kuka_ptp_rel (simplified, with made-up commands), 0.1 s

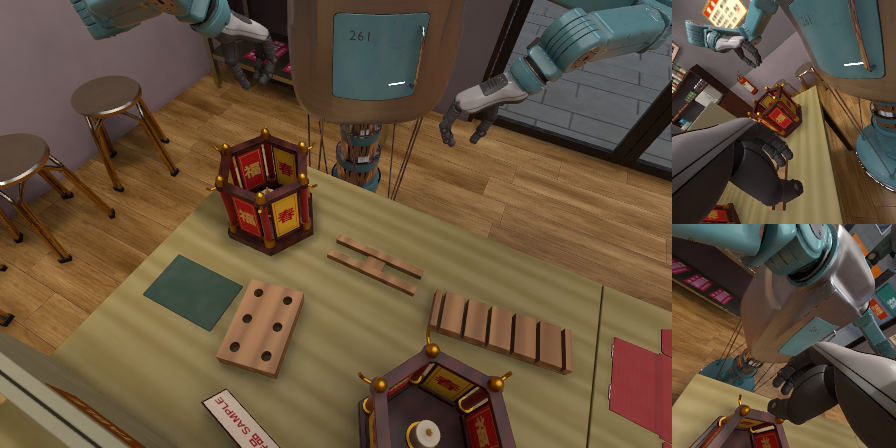R joints 60 70 -36 127 129 -100 -64, 270 -259 1107, -1 0 -100, -61 79 0, 16, tips 15 31 125, 24 62 126, 6 62 125. L joints 81 59 -75 125 102 -63 -30, 360 141 1033, 0 0 -100, 2 100 0, 30, tips 15 -25 125, 24 -69 125, 7 -69 125. Torso joints 343. Base. Camera 907 -156 1500, -60 6 -80, 7 100 3

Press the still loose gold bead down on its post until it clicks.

R: PTP_REL {A1 0.40, A2 0.57, A3 0.57, A4 -0.32, A5 0.98, A6 -0.68, A7 -0.11}
R: GRIP(39.0)
R: SET_thumb({thumb_x 0.0, thumb_y -4.1, thumb_z 0.0})
R: SET_index({index_x 0.0, index_y 3.9, index_z 0.0})
R: SET_middle({middle_x 0.0, middle_y 4.0, middle_z 0.0})
L: GRIP(30.2)
